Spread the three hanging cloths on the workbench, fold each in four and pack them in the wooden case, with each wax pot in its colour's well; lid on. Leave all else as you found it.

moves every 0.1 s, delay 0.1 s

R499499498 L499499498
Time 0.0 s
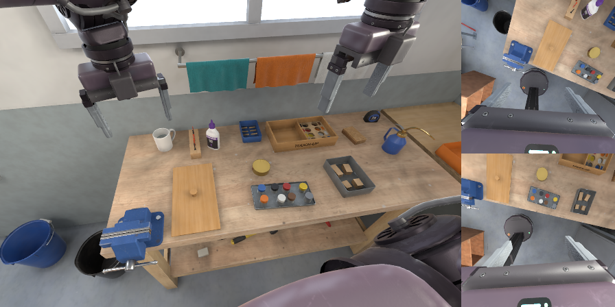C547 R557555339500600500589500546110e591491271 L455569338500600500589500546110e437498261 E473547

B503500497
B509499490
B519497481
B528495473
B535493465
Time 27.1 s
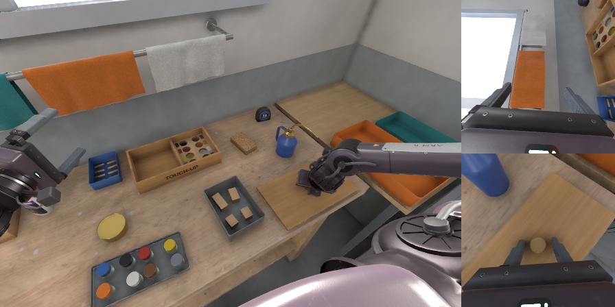C547 R571655360514588545596500471056e617550296 L409578344517495598495600506110e381582201 E473547

R498481493 L500502503508492495460
R498477492 L498502504511489493500
R496477493 L498503504512488492460
R494479494500499499500 L498503504512488493460
R492482495502494497500 L499504504511489497464
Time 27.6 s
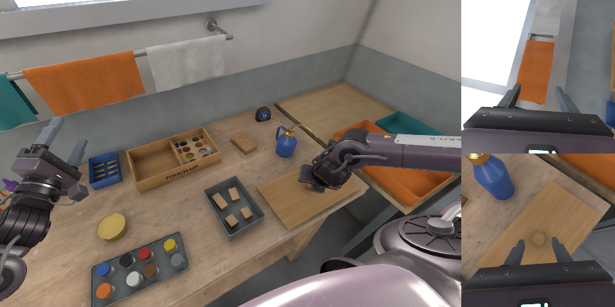C547 R569644356514588545596500471056e618547292 L408579347497475597505597525057e389597207 E473547

R491483497505488494500 L500504504510490502500
R490483497506485493500 L499504503510491504500
R489483497506485493500 L500504503510491504500
R488484499506485492500 L500504503510490504500
R486485500506485492500 L500505504510490504500
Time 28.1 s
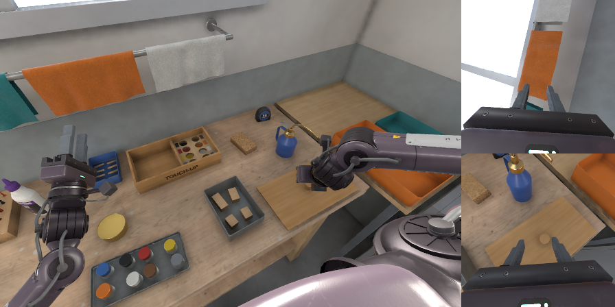C547 R564635356511581557599489497056e619544289 L408582350482457588493590542036e400609216 E473547

R484485500507485493500 L500505504510491504500
R483486500507485493500 L500504503510491503500
R482487500506485493500 L500504503510491503500
R480488501506485493500 L500504503510491504500
R479490502506485492500 L500505503510491504500
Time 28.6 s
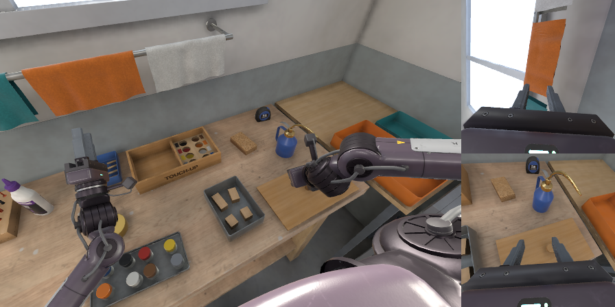C547 R554628356504573569594474523056e619542288 L409585352472440575478580556036e413616227 E473547

R478492503506485492500 L500505503510491504500
R481493503505488494500 L500504502508492503500
R486495501504491496500 L501503501506495502500
R492497499
L499499498501499500500
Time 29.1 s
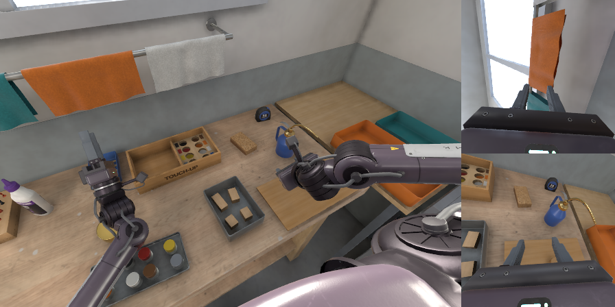C547 R545625358497567574585463538056e619543289 L409587354467429563467571563036e424618236 E473547

hold
hold
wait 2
R500499499 L499499498
hold
hold
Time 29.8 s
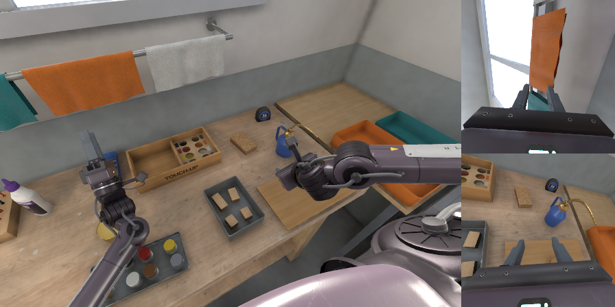C547 R545625358497567574585463538056e619543290 L409587354467429562467571563036e424618237 E473547

hold
R499499499
R497499500501498500500
R493500503501496500500
R488500506501495499500e499513506
R482499509503493499500
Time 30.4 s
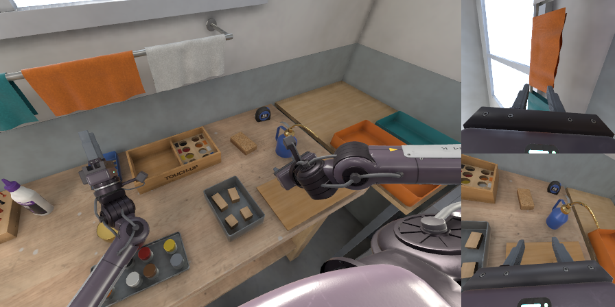C547 R541625361492566575582462542056e619546291 L409587354467429562467571563036e424618237 E473547

R477497512504491498500
R473497514505489497500
R468495516507487497500
R466493518508486496500
R464490519510485495500
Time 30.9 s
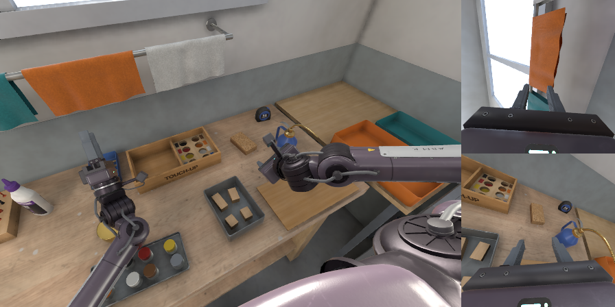C547 R525623370478558579568451555056e615553299 L409587354467429562467571562036e424618237 E473547

R463488520512485494500
R462486520514485493500e484517523
R462484520516485492500e482512524
R462480520518486490500
R464480517518487489500
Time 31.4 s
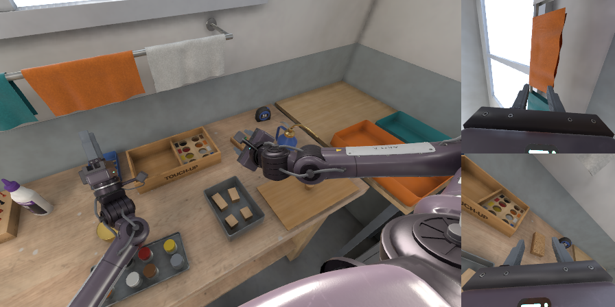C547 R506616381464541584546429554056e607561310 L409587354467429562467571562036e424618237 E473547

R466479515519489488500e478511521
R468477513520490488500e476507522
R471476511520492488500e476503521
R474476510519494488500
R476477508518495489500
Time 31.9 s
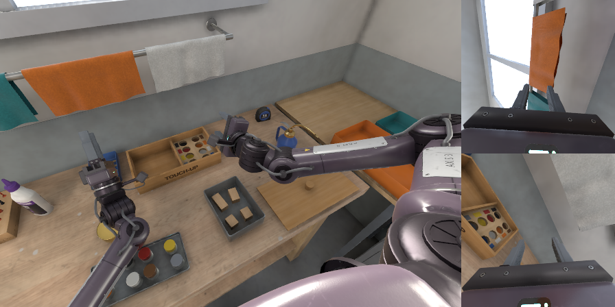C547 R489604389456519588519406529056e595565321 L409587353467429562467571562036e424618236 E473547

R480478505517496490500
R483480503515497491500e482500512
R487483502513498492500e483499511
R489486501510499494500e486500508
R493490500507500496500e490500506
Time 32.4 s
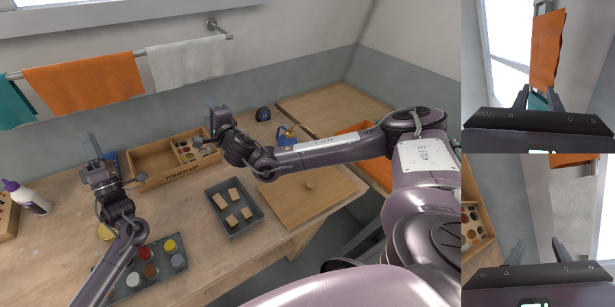C547 R481594392453503588502400504056e586565326 L409588353467429562467571563036e424618236 E473547

R495494499505500497500
R498496499
hold
hold
hold
B500496500
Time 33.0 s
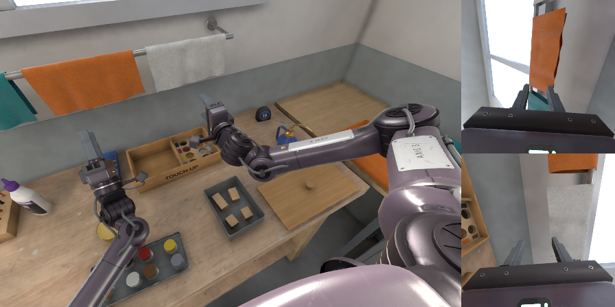C547 R480592392453500588500400500056e585565327 L409587353467429562467571563036e424618236 E473547

B501487500
B501475501
B501464501
B502455501
B502449501
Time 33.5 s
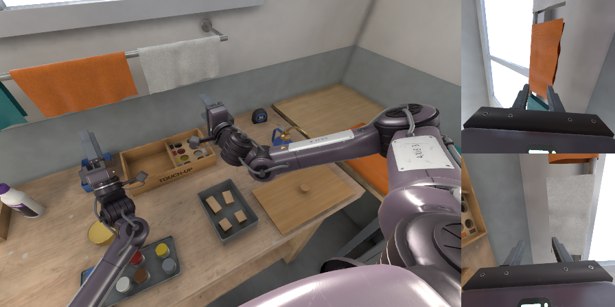C547 R480592392454500589500400500056e589565329 L410587354467429562467571563036e428618239 E473547

B502446502
B503445502
B503447502
B502451501
B501457501
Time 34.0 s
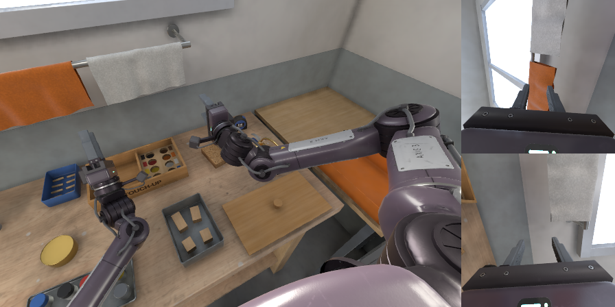C547 R479592392453500588500400500056e584565327 L409587353467429562467571562036e423618236 E473547

B501466501
B501476501
B501487500
hold
hold
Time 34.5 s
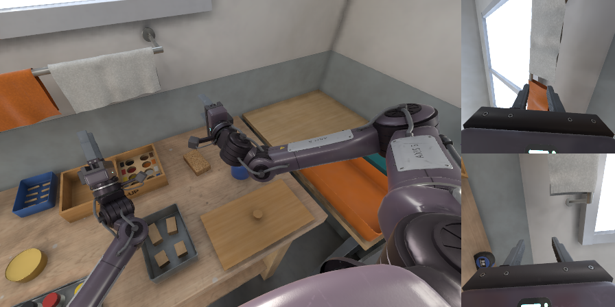C547 R479592391453500588500400500056e583565327 L408587353467429562467571562036e422618235 E473547

hold
hold
hold
hold
hold
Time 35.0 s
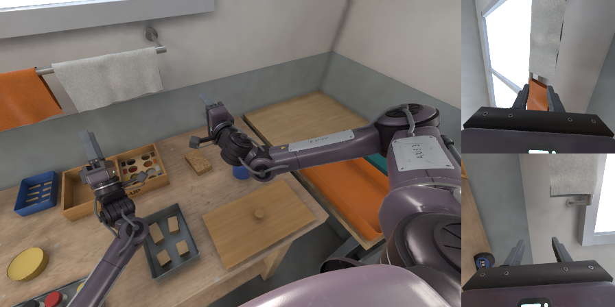C547 R480592392453500588500400500056e585565327 L409587353467429562467571563036e424618236 E473547

hold
hold
R494498496503500502480
R488497493507500503500 L500499499
R481497491510500505500 L499499501501500500500
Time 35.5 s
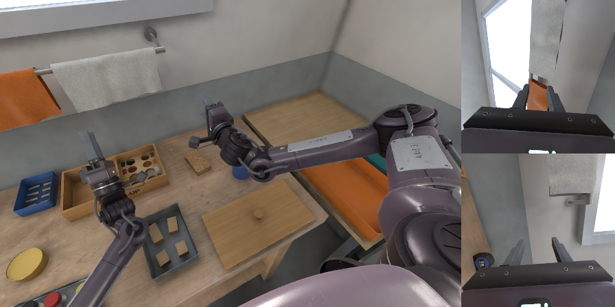C547 R477592391453495588502400495055e581567329 L409587354467429562467571562036e424618237 E473547

R477495490513500507500 L497499502502500501500
R476495490515500508500 L497499504
R477495491515501508500e461532500 L496499505501501500500
R478495493515501508500e464533495 L496499506501501500500
R480495495515501507500e465531492 L496499507501500501500
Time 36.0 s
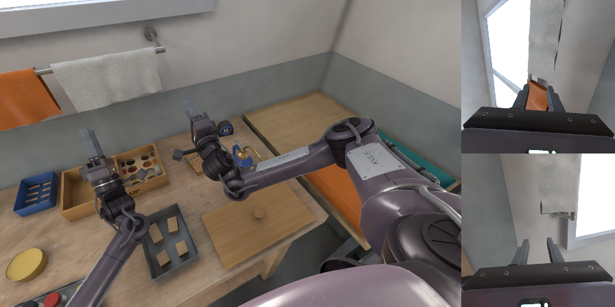C547 R466590387456469584515405472036e561581330 L408587356468427561466569564036e426617240 E473547

R480495497515500507500e466529490 L496499508502500501500
R481495498514500508500e464528487 L495498509
R482494500514500508500e462525484 L495498510501500500500
R482493503514500507500e459523481 L494497510501500501500
R483492507513500506500e457518481 L495495510502500501500
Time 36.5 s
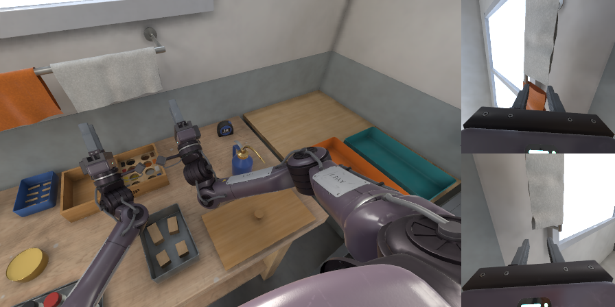C547 R454587387464438570529421445036e542596323 L405587363469425559465566566036e429614248 E473547

R485490510511500505500e454512481 L494494510
R487489511509500505500e451506479 L494494510501500501500
R492492508506500503500 L496495506
R496495504504500501500 L498496503
R497493502503501501500 L499496501
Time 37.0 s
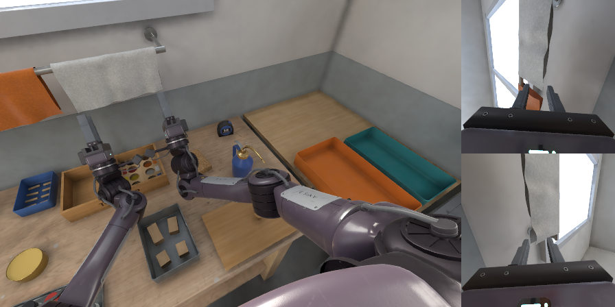C547 R448583392468426560534432435036e521598313 L402585367470424558465565567036e432610255 E473547

R496490503503501501500e471499482 L500497501501500500500
R498494502502500501500e475500482 L499497502
R502501500501500501500e482499486
Re490498493 L500498500
hold
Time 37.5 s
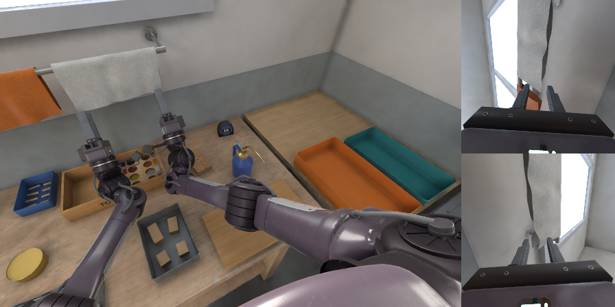C547 R446583394470423557535436432036e511598307 L402584369470423557465564568036e434609257 E473547

L501498498
hold
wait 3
L501498498
L502498498
hold
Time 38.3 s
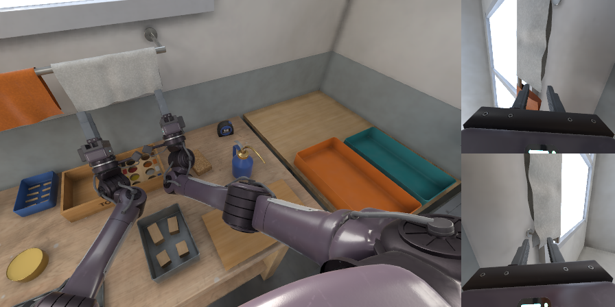C547 R446582394470423557535436432036e511598307 L402584369470423557465564568036e433609257 E473547

hold
R504493498500500501500e506502503 L501495499
R505490498 L500492501
R505489497 L501490501
R504489496 L502490499
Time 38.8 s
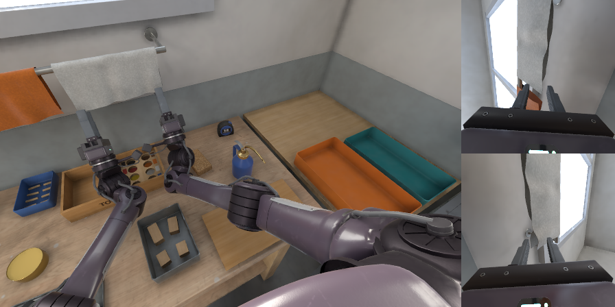C547 R447580395471423557535436432036e517600309 L402582370470423557465564568036e432609257 E473547

R503490495 L502491496500501500500
R503492493 L501493495
R503494492e511506500 L501495493
R504495492 L503496493
R504496494 L503497495
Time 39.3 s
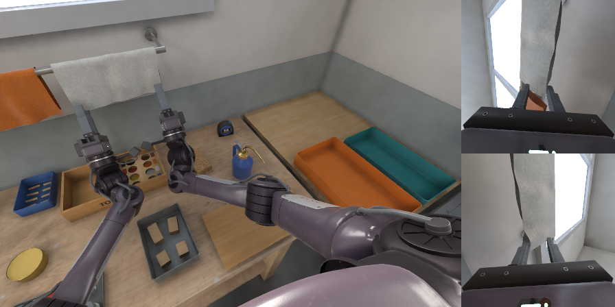C547 R448577392471423557535436432036e525603312 L402579368471424557465564568036e429610254 E473547

hold
L501499498
L500499498
hold
hold
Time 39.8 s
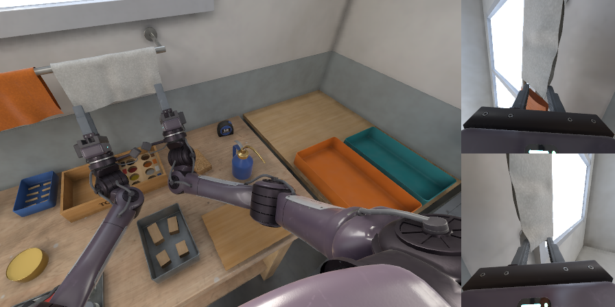C547 R448576392471423557535436432036e526603312 L403578368471423557465564568036e429610253 E473547

R502498498
R503498498
hold
R502498498
hold
hold
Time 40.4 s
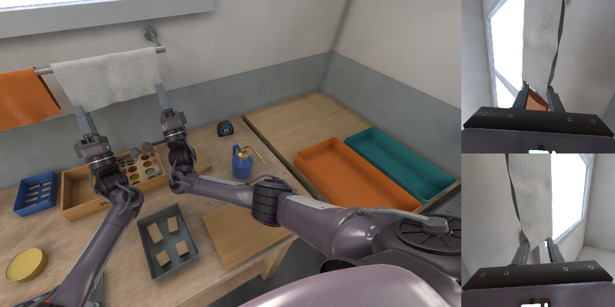C547 R449576392471423557535436432036e526603312 L403578368471423557465564568036e429610253 E473547

R501498498500500500464 L501499498500500500464
hold
hold
hold
hold
hold
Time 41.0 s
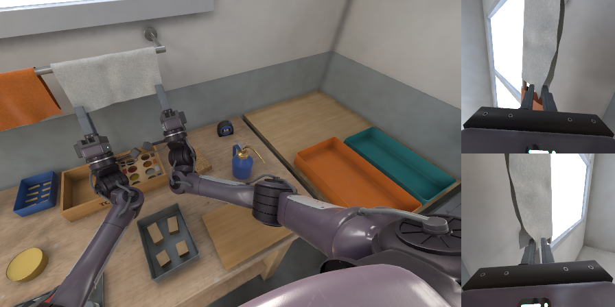C547 R449576392471423557535436432002e527603312 L403579368471424557465564568002e429610253 E473547

hold
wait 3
L500498499
Le497491509
Le495488512
Le495488512
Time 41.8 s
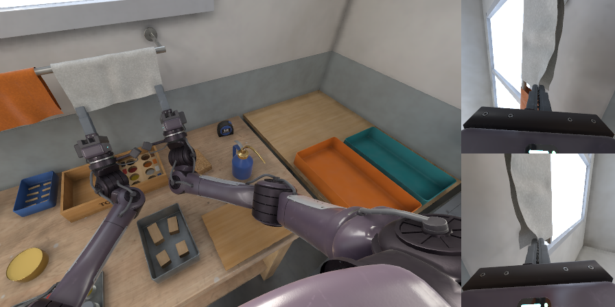C547 R449576392471423557535436432002e527603312 L403579368471424557465564568002e427608255 E473547

Le497489511
R501498498499500500500 L501497497e496490509
R503495494497500499500 L503492493497499499500e483496495
R506491490494500497500e531507505 L504487489494499497500e471500481
R509486484491500495500e543506506 L508483484491500495500e463498474
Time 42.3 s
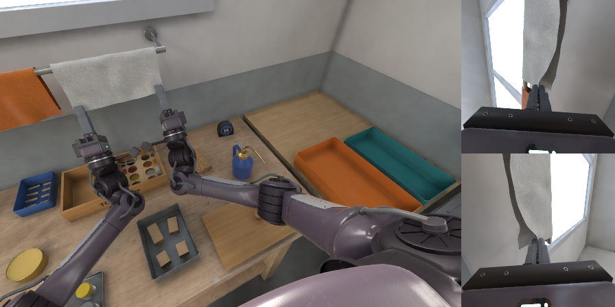C547 R450575390469427561534431436002e535605313 L404576366468427560466568565002e418605252 E473547

R510483480488500493500 L511480481488500494500e463494472
R510484479486499493500 L511480481486500493500
R509486480486499493500 L511483482486500493500
R508490482486500492500 L510487483486500493500
R508492483486500493500 L509491483486501493500
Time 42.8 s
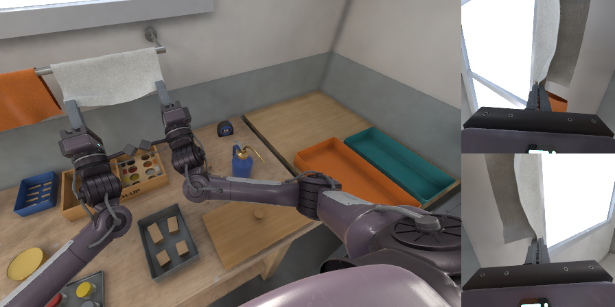C547 R455567379460453578522412458002e555604317 L409567356459452578478588542002e401603239 E473547

R508493484486500493500 L509493483486500493500
R508493484486500493500 L508493484486500492500
R509494484486500493500 L508494485486500492500
R508496484485500493500 L508496485485500493500
R507497485485500493500 L508497485485500493500e497496502
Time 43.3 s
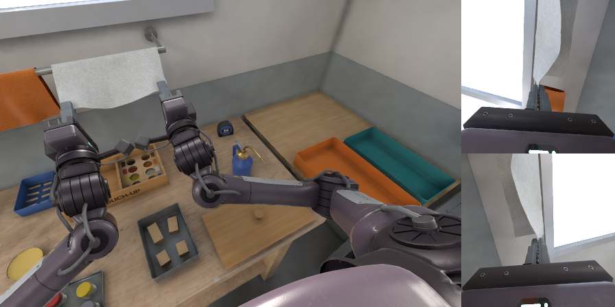C547 R459565372455479587510402481002e561603317 L413564349455478587489598519002e397601233 E473547

R508498486486500492500e497497504 L507498485486500492500e499497506
R508499486486500492500e494496505 L507499485486499492500e502498509
R508500486485500493500e488495506 L508501486486499493500e504496514
R507502486485500493500e486487513 L508502486486500493500e499487519
R506504485486500493500e487469526 L508504487485500492500e488468526
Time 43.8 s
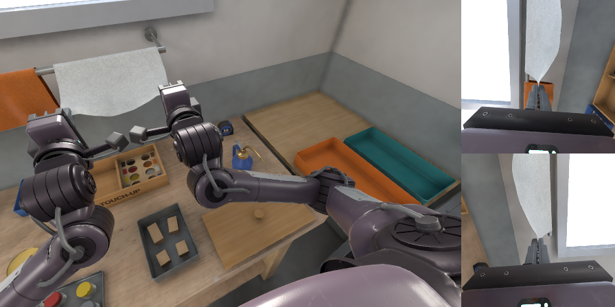C547 R463565365454509588496400509002e557600321 L417565341454509588503600492002e397598239 E473547

R504506485487500493500e495447535 L509505488486501493500e474443523
R505507488487500493500e504443530 L507507489487500493500e473442511
R508507489487501493500e507462516 L505508487487499493500e485466501
R508509485486500493500e503488505 L508510484486500493500e496492500
R507511483485500493500e497505499 L509511484486500493500e503507501
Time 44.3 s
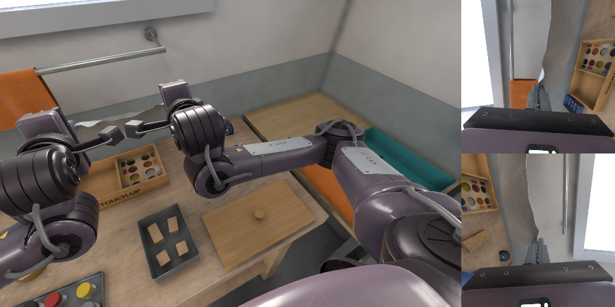C547 R466570357457539581482408535002e559577333 L421570334458539582517592465002e387575244 E473547

R506512485485500492500e494512496 L508512487486500492500e507514503
R505513488485500492500e491516495 L507514489485500492500e510517505
R504515490486500493500e489518494 L505515490485500493500e512518505
R504516491486500493500e488522491 L504516491486500493500e514523505
R503517491486500493500e485536482 L506517493487500493500e524539502
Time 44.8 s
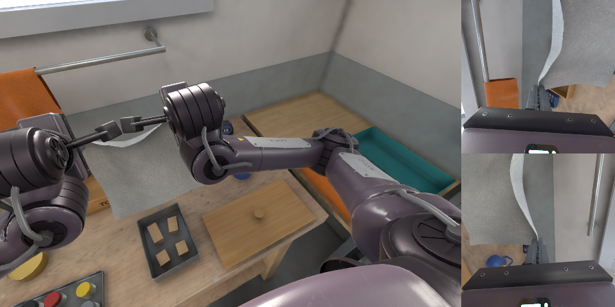C547 R469577352464563569471423556002e556584330 L423577329464563569529577444002e391584245 E473547

R503517491488499493500e480554468 L506517493488500494500e539556498
R503515494490500495500e477555461 L503515494490499495500e547556497
R504512497493501497500e480541465 L500512495493499496500e542542497
R503506499e489520480 L499506497e523521498
R501501499500500499500
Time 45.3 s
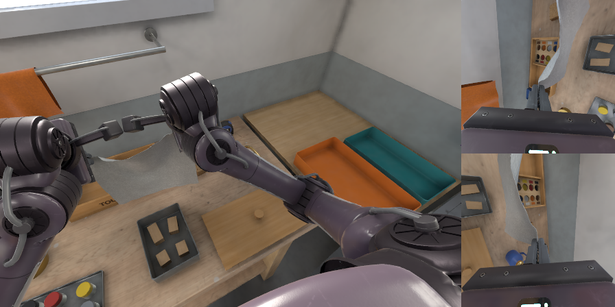C547 R470585350470577557465436568002e546607314 L424585327470577557536564432002e410607244 E473547

L500499499
hold
R501499499
hold
R501500499 L501499500
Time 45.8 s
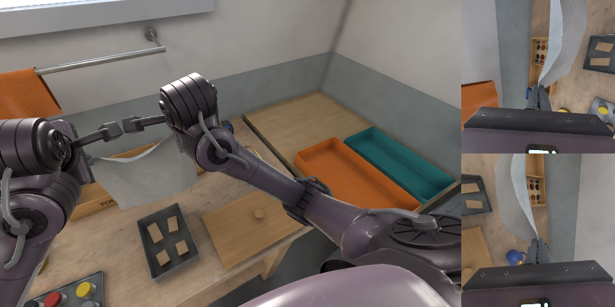C547 R470585350470577557465436568002e546606314 L424585327470576557535565432002e409607244 E473547

R500500500 L501499500499500500500
R500500500
hold
hold
hold
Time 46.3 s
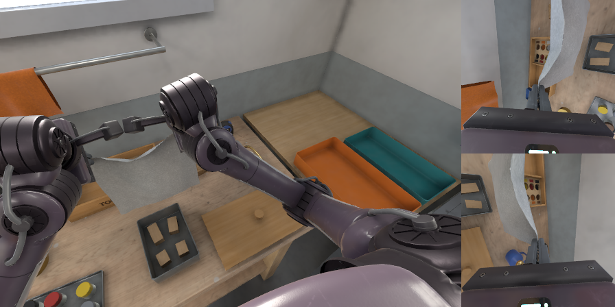C547 R470585350470577557465436568002e546607314 L424585327470577557535564432002e410606244 E473547

hold
hold
hold
hold
L501499499
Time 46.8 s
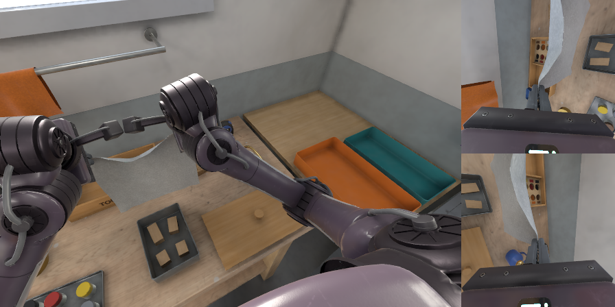C547 R470585350470577557465436568002e546607314 L424584327470577557535564432002e410606244 E473547

R501494498e498495499 L501494499e502496500
R501485498e498487499 L501485499e502487500
R500477499e497480500 L501478498e501480501
R500475499e496478501 L501475498e501478502
R501475499e496478501 L501475499e502479503
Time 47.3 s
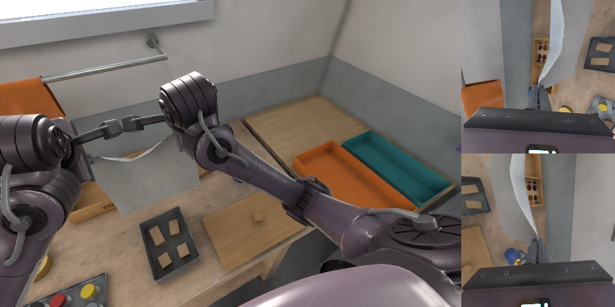C547 R470584350470577557465436568002e546606315 L425583327470577557535564432002e410606245 E473547

R501478499e498480500 L500478499e502480501
R500485499e501483497 L500485499e501483496
R500493498e502491497 L501493499e501491496
R501498498
hold
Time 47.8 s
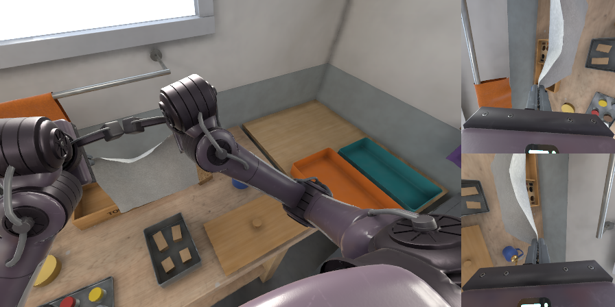C547 R470585350470577557465436568002e547607314 L425585327470577557535564432002e410607244 E473547

hold
hold
hold
hold
B500502500
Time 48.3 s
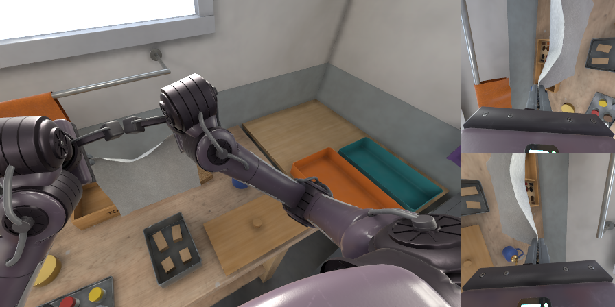C547 R470585350470577557465436568002e547607314 L425585327470577557535564432002e410607244 E473547

B500507500
B500514500
B500521500
B499527500
B499533500
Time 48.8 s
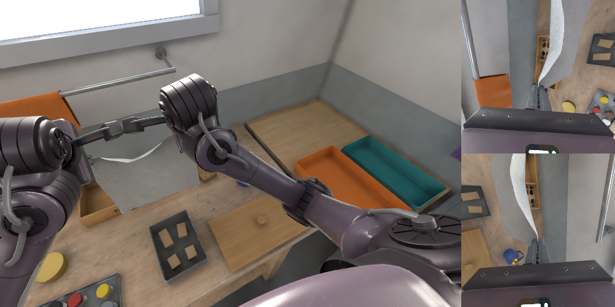C547 R469585350470577557465436568002e545607314 L424585327470577557535564432002e409607243 E473547

B500539500
L500499498 B500544500
B499548500
B499552501
B499556501
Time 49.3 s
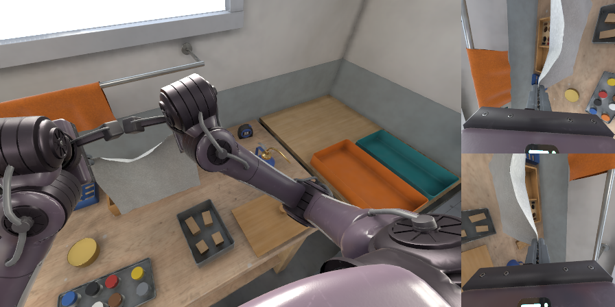C547 R470585350470577557465436568002e546607314 L424585327470577557535564432002e409607244 E473547

B499559500
B500561500
B500563500
B499565500
B499565500
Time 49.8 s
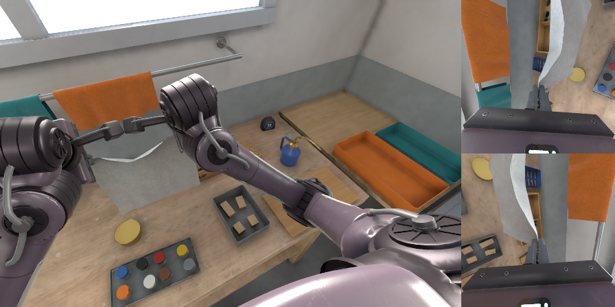C547 R470585350470577557465436568002e546607314 L424585327470577557535564432002e410607244 E473547

B499565501
B499564501
B499562500
B499560500
B499558500
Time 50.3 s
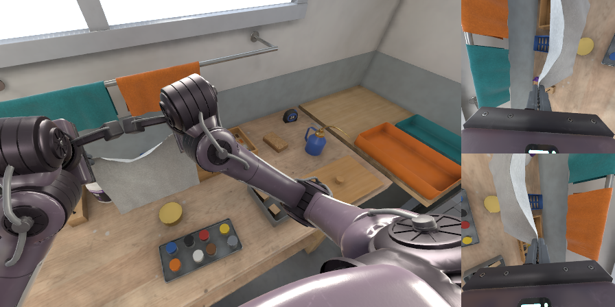C547 R470585350471577557465436568002e547607314 L425585327470577557535564432002e410607244 E473547

B500554500
B500550500
B499546501
B499541500
B500536500
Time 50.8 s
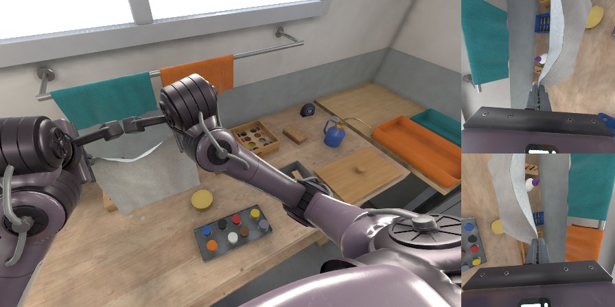C547 R470585350471577557465436568002e547607314 L425585327470577557535564432002e411607244 E473547

B500530500
B500524500
B500517500
B500511500
hold
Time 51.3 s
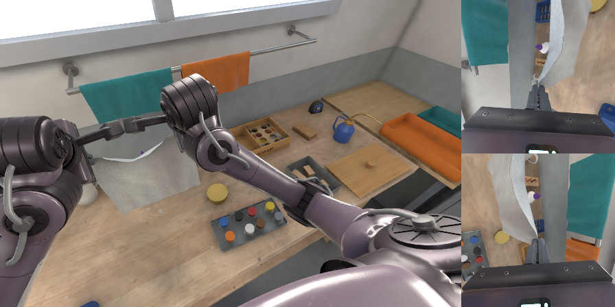C547 R470585351471577557465436568002e548607315 L425585327470577557535564432002e411607245 E473547

hold
hold
hold
hold
hold
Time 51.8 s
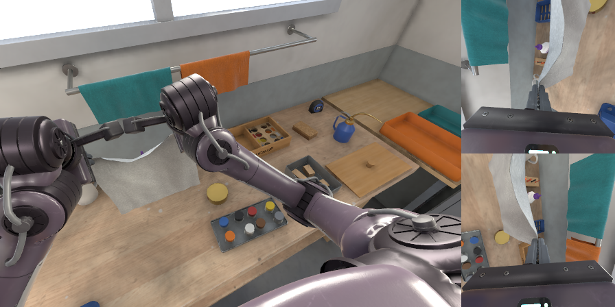C547 R470585350470577557465436568002e546607314 L424585327470577557535564432002e410607244 E473547

hold
hold
hold
E501500
E517506
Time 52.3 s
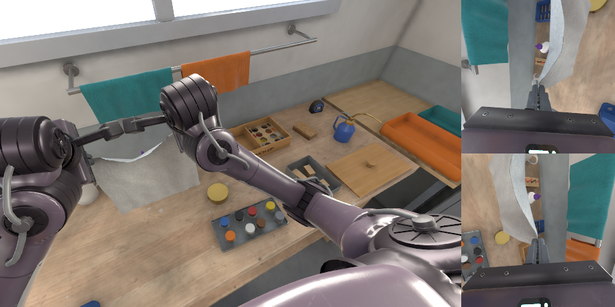C547 R470585350470577557465436568002e547607314 L425585327470577557535564432002e410607244 E473547

E545516
E575526
E592532
E587530
E560521
